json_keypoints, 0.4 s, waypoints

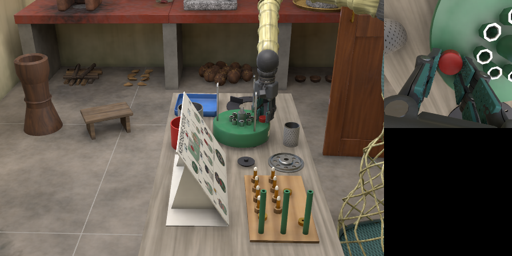R 566 -225 89, -1 0 -100, 69 -72 0, 33. Camera 1159 1412 943, -16 -87 -47, -98 19 -2
{"arm": {"points": [567.1, -224.7, 209.0, 548.2, -205.9, 89.0, 584.7, -244.1, 88.9]}}

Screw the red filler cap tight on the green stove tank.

{"arm": {"points": [563.5, -215.5, 208.5, 563.0, -205.7, 88.5, 562.4, -225.7, 88.5]}}
